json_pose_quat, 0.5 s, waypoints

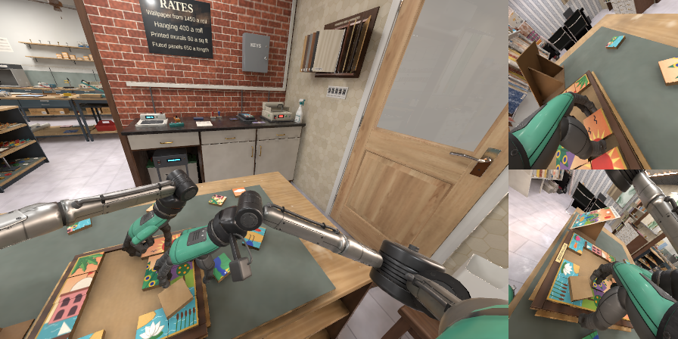R 397 8 73, 4 16 -99, 24 96 16, 66, tips 15 6 124, 24 87 125, 6 87 125, -10 40 66, -22 39 60. L 547 98 35, 0 0 -100, 1 -100 0, 53, tips 15 -13 124, 24 -81 125, 6 -81 125, -10 -42 56, -22 -42 51. Base. Camera 147 -34 467, 82 -34 -47, -36 -93 5
{"right": {"position": [0.397, 0.008, 0.073], "rotation": [0.009, 0.120, 0.990, 0.080], "gripper": 0.066, "thumb": [0.015, 0.006, 0.124], "index": [0.024, 0.087, 0.125], "middle": [0.006, 0.087, 0.125], "ring": [-0.010, 0.040, 0.066], "little": [-0.022, 0.039, 0.060]}, "left": {"position": [0.547, 0.098, 0.035], "rotation": [0.002, 1.000, 0.006, 0.000], "gripper": 0.053, "thumb": [0.015, -0.013, 0.124], "index": [0.024, -0.081, 0.125], "middle": [0.006, -0.081, 0.125], "ring": [-0.010, -0.042, 0.056], "little": [-0.022, -0.042, 0.051]}, "base": [0.000, 0.000, 0.000]}

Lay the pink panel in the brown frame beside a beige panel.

{"right": {"position": [0.397, 0.009, 0.073], "index": [0.024, 0.088, 0.125], "middle": [0.006, 0.088, 0.125], "little": [-0.021, 0.039, 0.060]}, "left": {"position": [0.552, 0.093, 0.040], "rotation": [0.085, 0.995, 0.047, 0.006], "gripper": 0.066, "thumb": [0.015, -0.006, 0.124], "index": [0.024, -0.087, 0.125], "middle": [0.006, -0.088, 0.125], "ring": [-0.010, -0.040, 0.062], "little": [-0.021, -0.040, 0.056]}}
